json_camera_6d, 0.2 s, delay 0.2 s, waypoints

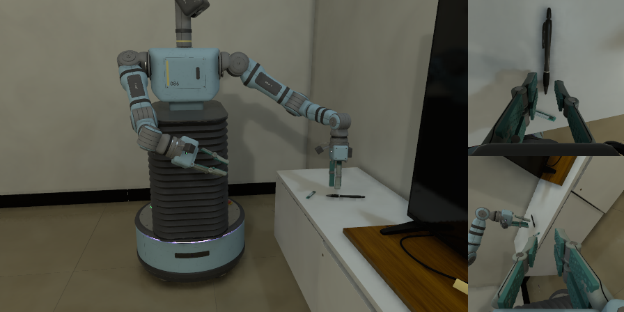R -40 33 1115, 88 36 29, -30 92 -24, 26. L 385 101 1358, -1 98 19, -4 19 -98, 26. Camera 963, 0 -96 -28
{"right": {"position": [-0.040, 0.033, 1.115], "rotation": [0.359, -0.127, -0.925, -0.300, 0.923, -0.243], "gripper": 0.026}, "left": {"position": [0.385, 0.101, 1.358], "rotation": [0.999, 0.013, -0.035, -0.037, 0.186, -0.982], "gripper": 0.026}}

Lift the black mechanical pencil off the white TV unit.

{"right": {"position": [-0.040, 0.033, 1.115], "rotation": [0.355, -0.134, -0.925, -0.306, 0.918, -0.250], "gripper": 0.026}, "left": {"position": [0.385, 0.140, 1.365], "rotation": [0.998, 0.017, -0.066, -0.067, 0.186, -0.980], "gripper": 0.026}}
